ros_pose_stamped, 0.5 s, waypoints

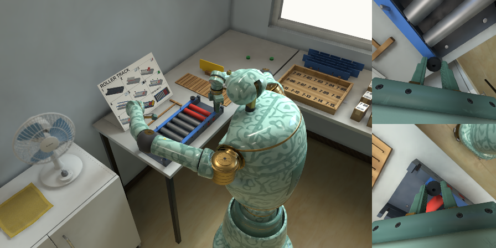R 416 -288 870, 0 0 -100, -72 69 0, 28. L 633 121 873, 0 0 -100, -56 83 0, 28. Base. Camera -208 875 1998, 43 -59 -69, -83 -55 -5
right_pose: {position: {x: 0.4162, y: -0.2883, z: 0.8703}, orientation: {x: -0.392, y: 0.920, z: -0.001, w: 0.000}}
right_gripper: {position: 0.0281}
left_pose: {position: {x: 0.6333, y: 0.1206, z: 0.8729}, orientation: {x: 0.296, y: -0.955, z: -0.001, w: 0.001}}
left_gripper: {position: 0.0283}
base: {forward: 0.0000, left: 0.0000, turn_left: 0.000}

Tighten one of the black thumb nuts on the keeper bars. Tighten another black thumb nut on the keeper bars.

right_pose: {position: {x: 0.4167, y: -0.2888, z: 0.8707}, orientation: {x: -0.315, y: 0.949, z: -0.001, w: 0.000}}
right_gripper: {position: 0.0008}
left_pose: {position: {x: 0.6340, y: 0.1206, z: 0.8733}, orientation: {x: 0.216, y: -0.976, z: 0.000, w: -0.001}}
left_gripper: {position: 0.0008}
base: {forward: 0.0001, left: 0.0000, turn_left: -0.001}
